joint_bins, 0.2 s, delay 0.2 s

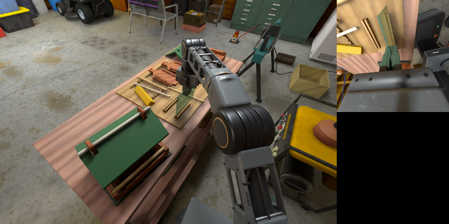R joints -40 46 47 2 89 48, 503 375 1000, -5 0 -100, -14 -99 1, 2. Torso joints 413. Base. Head 28 48. Camera 9 204 1439, 59 31 -74, 47 -88 0

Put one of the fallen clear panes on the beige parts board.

128 128 127 128 128 128 0 128 128 128 128 128 128
